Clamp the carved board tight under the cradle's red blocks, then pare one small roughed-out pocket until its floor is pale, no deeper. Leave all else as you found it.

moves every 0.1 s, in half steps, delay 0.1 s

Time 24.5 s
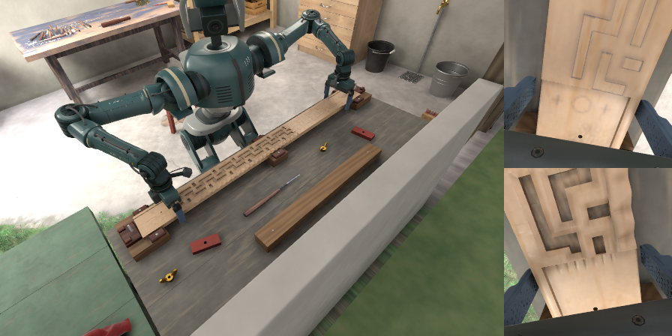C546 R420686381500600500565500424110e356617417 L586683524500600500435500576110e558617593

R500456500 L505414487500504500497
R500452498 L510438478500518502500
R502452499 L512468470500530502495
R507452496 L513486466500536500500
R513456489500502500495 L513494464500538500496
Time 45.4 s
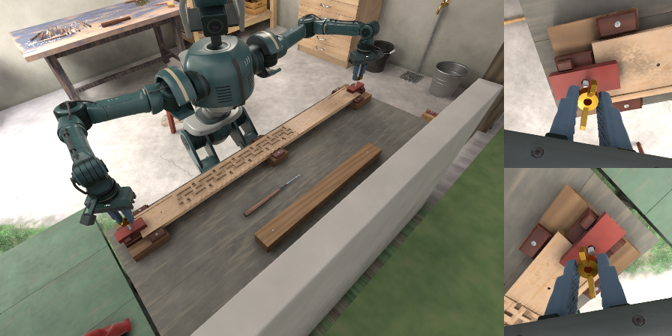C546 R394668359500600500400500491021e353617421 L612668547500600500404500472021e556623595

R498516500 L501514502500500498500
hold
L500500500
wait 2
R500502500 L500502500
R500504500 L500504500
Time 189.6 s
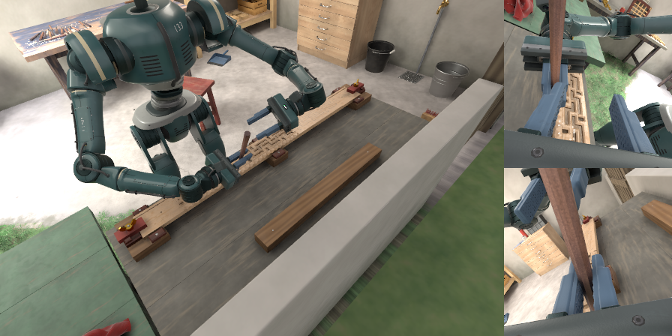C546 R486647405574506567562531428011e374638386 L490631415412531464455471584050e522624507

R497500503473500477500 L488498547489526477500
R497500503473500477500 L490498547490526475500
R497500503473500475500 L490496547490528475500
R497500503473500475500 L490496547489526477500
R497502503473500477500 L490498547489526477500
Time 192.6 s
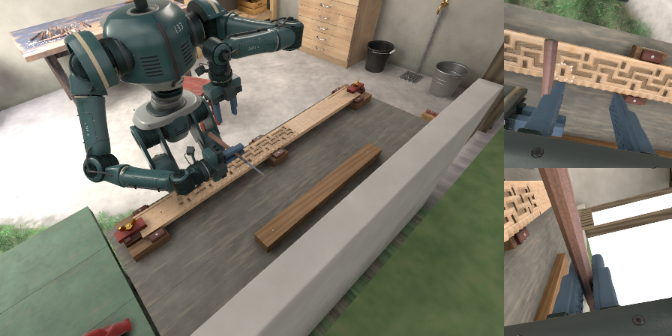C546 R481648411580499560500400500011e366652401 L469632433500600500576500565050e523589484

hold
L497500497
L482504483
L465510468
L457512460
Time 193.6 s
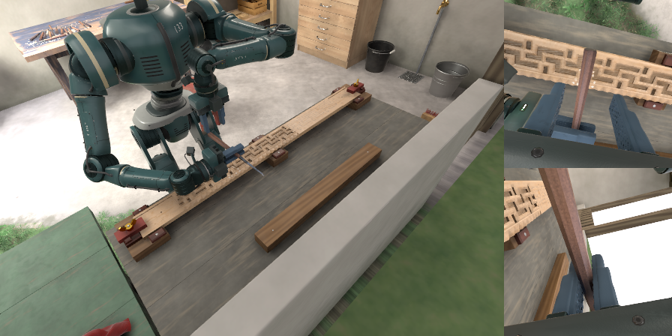C546 R481648411580500560500400499011e366652402 L459635425500600500576500565050e516590473

L497540497
L493576494
L495578495
L499552498
L498526500
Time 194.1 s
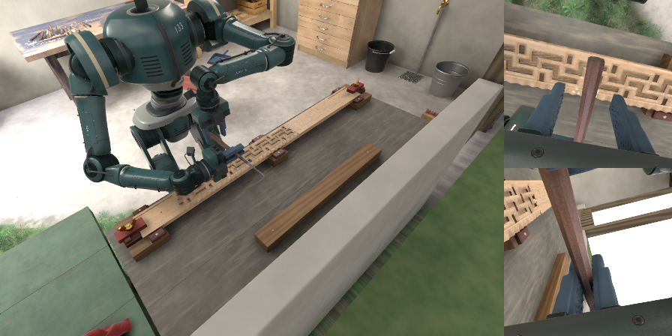C546 R481648411580500560500400499011e366652402 L459647424500600501576500565050e515596473

hold
L500500500
L500500500498498500460
L500500500500498500460
L500500500500500500460
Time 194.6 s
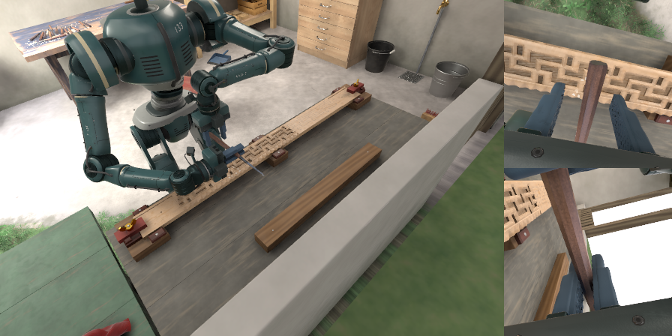C546 R481648411580500560500400499011e366652402 L458650424500600500575500566046e515598473

L500500500500500500460
L500500500500500500467
hold
hold
hold
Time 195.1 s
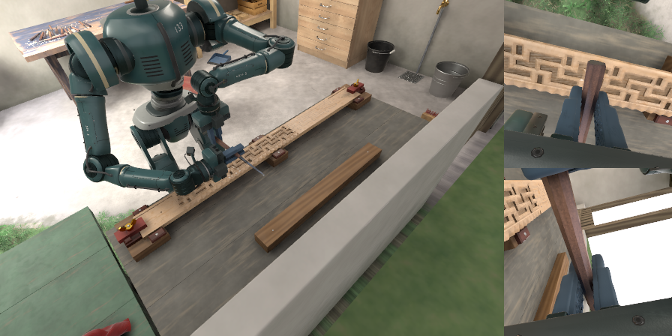C546 R481648411580500560500400499011e366652401 L459650424500600500575500566015e515598473

hold
hold
R500500502500498500539
hold
hold
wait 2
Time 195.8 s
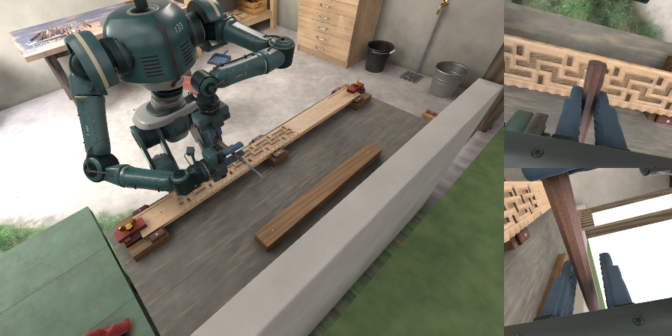C546 R481648411580500560500400499031e366652401 L458650424500600500576500565014e515598473

hold
hold
hold
R488500491
R466500473
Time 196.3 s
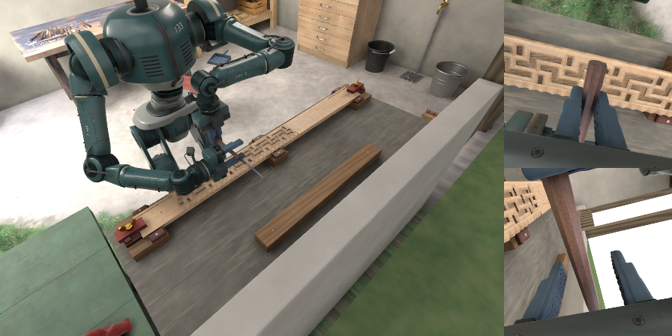C546 R481648411580500561500400499050e366652401 L458650424500600500576500566014e515598473

R448500460
R443500457
R453500465 L503500497500496500500
R470498480 L509502490500486500500
R479494486 L515504481500476500500
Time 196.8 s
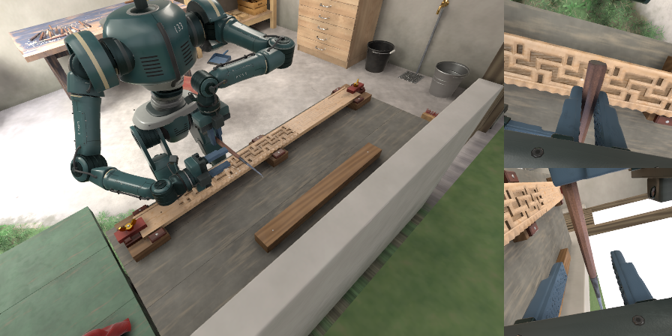C546 R469648402580500560500400500050e357650400 L459650424500600500575500566014e515598473

R478494488 L519504474498470500500
R473492485 L522504471498466500500e499496498
R473492485 L522506471500464500500
R473492485 L522506471500462500500
R474492487 L522506471500462498500
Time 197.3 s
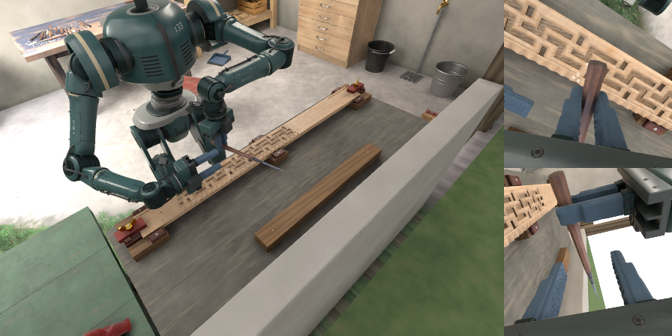C546 R462646398580500561500400500050e352649399 L464652417499600500551500586014e515598473

R473492485 L522506471500464498500
R473492485 L522506471498464500500
R473492485500502500500 L522506471498464500500
R472492487 L521508472500464500500
R473492485 L521512472500464500500
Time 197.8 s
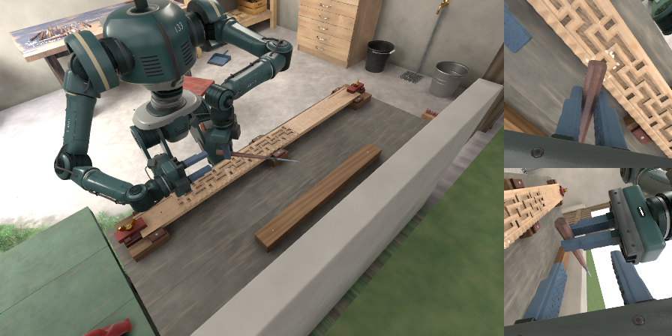C546 R455644395580500560500400500050e347647399 L470653409499600500522500597014e513600471

R473492485 L522514471499462498500
R475492485e481486495 L525518467499462498500
R473492485e481484495 L526524463500464500500
R473492485e481486495 L526530461500464500500
R473492485 L526534461500464500500
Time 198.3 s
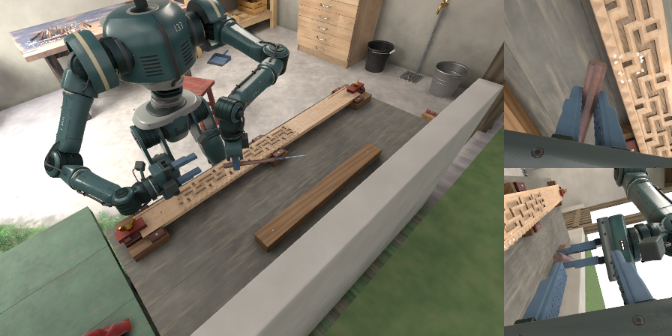C546 R448641391580500560500400500050e341644398 L476657401499600500488500599014e510602468

R473492485 L526536461499464498500
R473492485 L526536463499464498500
R473492485 L524538463498464500500
R473492485 L524536461500464500500
R472492487 L523538465500464498500e465508477
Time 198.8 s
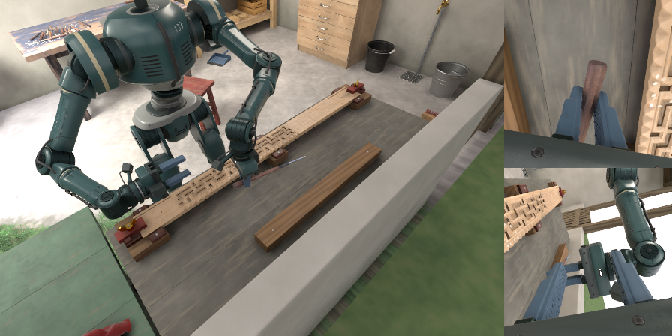C546 R441639387580500560500400500050e336641398 L483667391499600500456500590014e503606463

R473492485 L521540468499464498500e466508479
R472492487 L517544475498472500500
R473492485 L512548485
R475492485 L506552491
R473492485 L501554496
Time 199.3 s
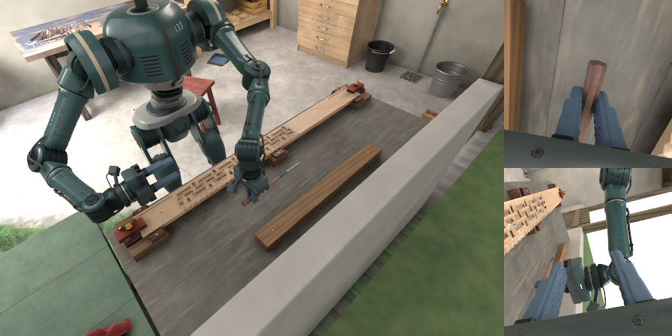C546 R433637383580500560500400500050e332638398 L488680384499600500434499575014e494610457

R476492488 L498548500
R482494491 L500536500
R489496493 L500524500
R495500497
L500502500
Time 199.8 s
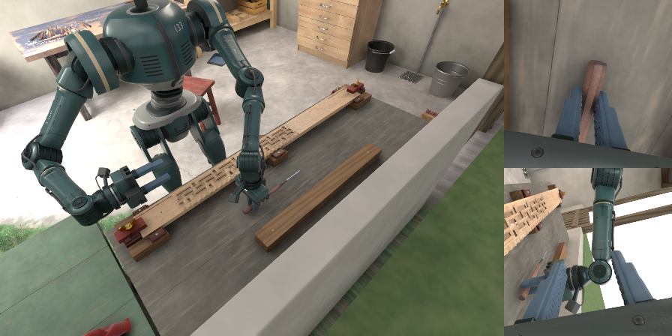C546 R428635380580500560500400500050e329636398 L488690384499600500435500576014e488615456

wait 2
L500500500
L500504500
L500508500
L500510500
L500508500
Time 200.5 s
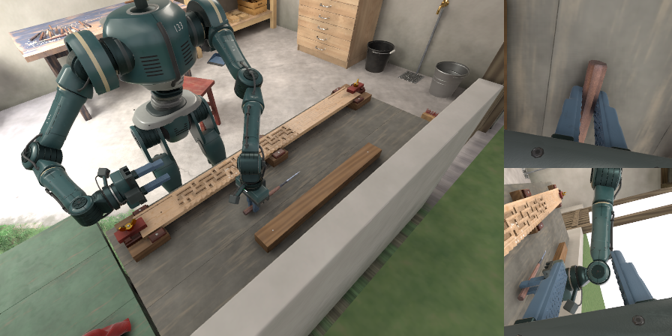C546 R428635380580500560500400500050e329636398 L488691384499600500435500576014e487616456

L500506500
L500508500
L500508500
L500508500
L500508500
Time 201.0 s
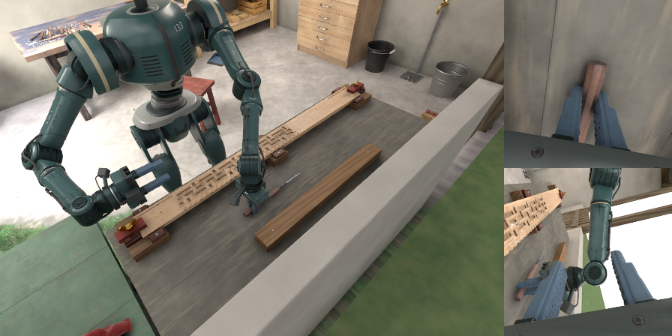C546 R428635380580500560500400500050e329636398 L488693383499600500435500576014e486617455

L500500500
hold
hold
hold
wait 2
L500500500500500500531
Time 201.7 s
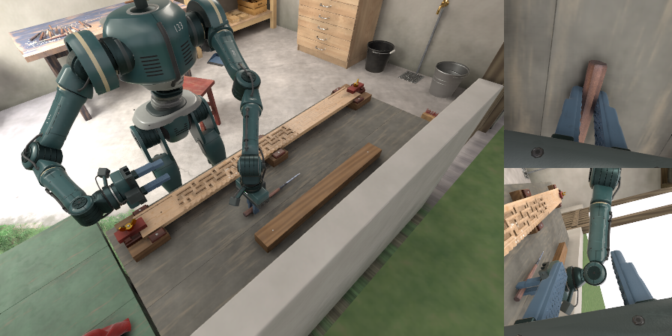C546 R428635380580500560500400500050e329636398 L488694383499600500435500576014e485617455

hold
hold
hold
hold
hold
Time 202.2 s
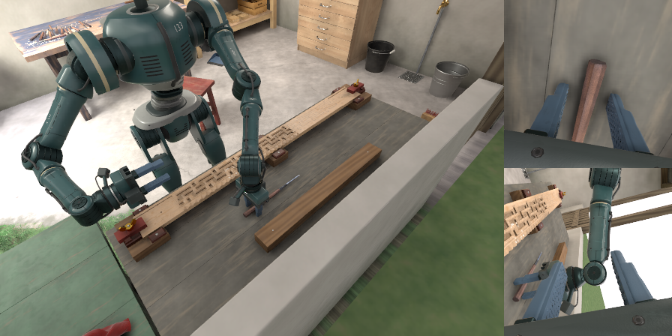C546 R428635380580500560500400500050e329636398 L488694384499600500435500576043e485617455

L500500500500500500505
L500484500
L500462500500500500508
L500436500
L500420500500500500508
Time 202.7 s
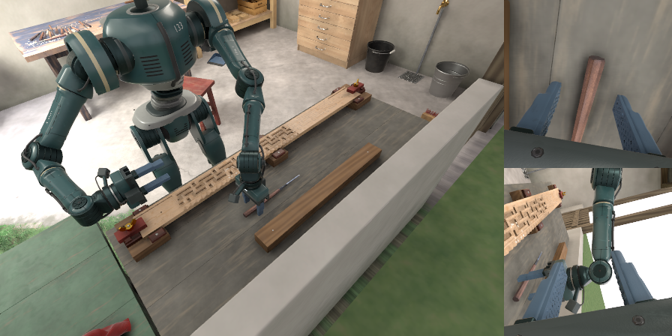C546 R428635380580500560500400500050e329636398 L488688383500600500435500576059e488615456

L500410500
L500410502502500500509
L500408502e524456504
L500410500500498500505e521448499
L500422500e515456498
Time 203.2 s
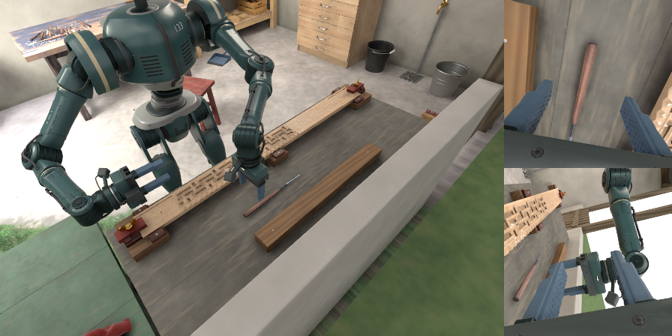C546 R428635380580500560500400500050e329636398 L488667384500600500435500576076e497606458

L500442500e507470498
L500466500e502486499
hold
L500500500
hold
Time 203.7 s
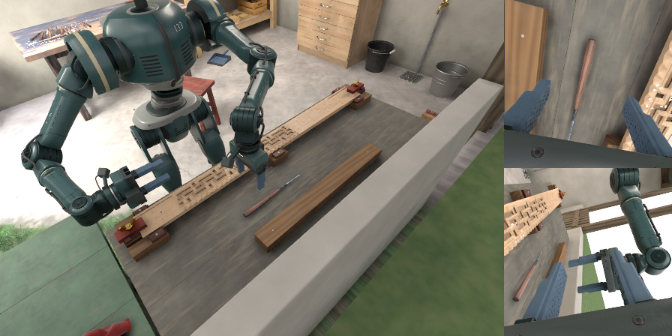C546 R428635380580500560500400500050e329636398 L488654384500600500434500575080e499599458

hold
hold
hold
hold
hold
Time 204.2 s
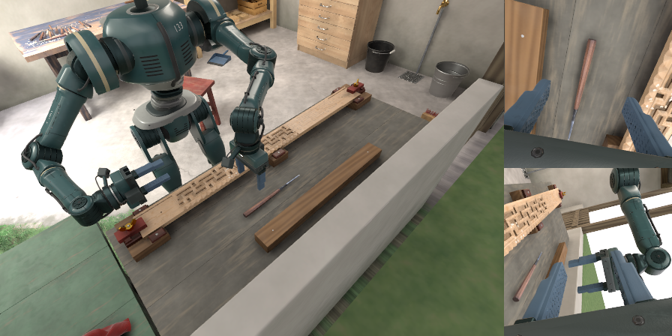C546 R428635380580500560500400500050e329636398 L488654383500600500434500575080e499599458

hold
hold
hold
hold
hold
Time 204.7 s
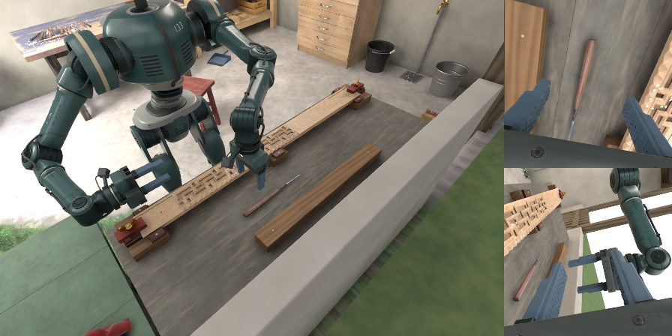C546 R428635380580500560500400500050e329636398 L488654383500600500434500575080e499599458

done
